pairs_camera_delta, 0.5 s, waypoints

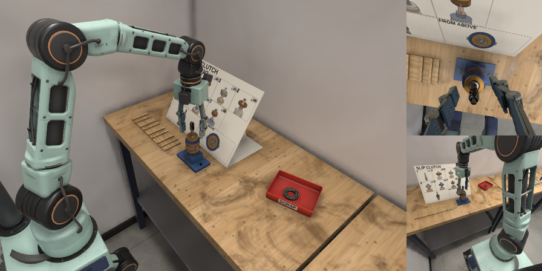R -38 -22 968, 0 79 62, 90 27 -35, 63. Base. Camera 722, 0 -79 -61

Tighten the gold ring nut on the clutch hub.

position x=-10 y=-71 z=-55 rotation rx=-0.1 ry=+0.1 rz=+0.1 grip=+40 | base forward=+0 left=+0 turn_left=+0.0
